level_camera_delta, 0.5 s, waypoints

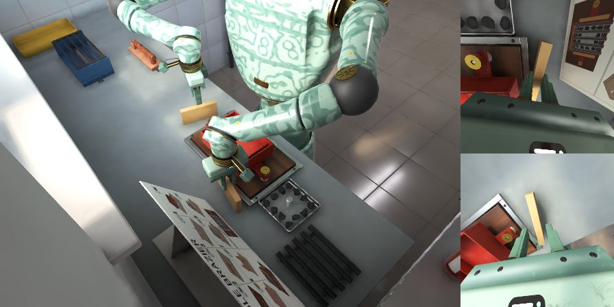R -152 723 824, 0 100 0, -34 -1 94, 35. L -47 756 495, 0 100 0, -89 0 -45, 16. Base. Camera 828, -4 78 62, 100 5 0

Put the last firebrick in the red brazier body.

R500500501500500500500 L502428510500437500484 B500500500
